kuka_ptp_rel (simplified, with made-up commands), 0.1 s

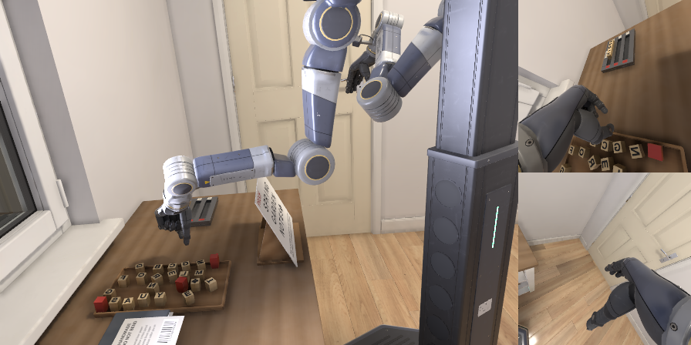R joints -66 50 71 128 -37 -98 -36, 422 -165 335, 0 0 -100, 100 0 0, 96, tips 15 -12 123, 21 106 124, 4 106 125, -13 107 122, -28 104 102. L joints 65 15 13 76 33 -79 -76, 292 549 76, 0 1 -100, -100 -7 0, 12, tips 15 -28 124, 15 -66 125, 7 -43 74, -10 -40 66, -21 -39 60. Torso joints 687. Base. Camera -587 724 550, 85 -40 -34, -46 -88 -10

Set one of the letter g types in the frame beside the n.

R: PTP_REL {A1 0.05, A2 0.01, A3 0.01, A4 -0.02, A5 0.03, A6 0.00, A7 -0.03}
L: PTP_REL {A1 2.24, A2 1.53, A3 0.39, A4 -3.13, A5 -0.28, A6 -2.09, A7 -5.61}
L: GRIP(12.4)
